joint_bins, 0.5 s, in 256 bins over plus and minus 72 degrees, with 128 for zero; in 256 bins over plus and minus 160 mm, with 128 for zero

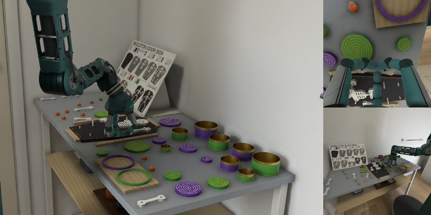R joints -50 3 88 -40 -86 -97, 343 201 43, 1 -1 -100, -85 53 -1, 8, tips 0 -8 136, 6 4 136, -18 10 136. Torso joints 788. Base. Camera -103 -1114 593, 40 87 -30, 91 -41 4

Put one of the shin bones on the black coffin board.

103 143 108 128 114 152 0 128 128 128 128 128 128 128 128 128 128 128 128 128
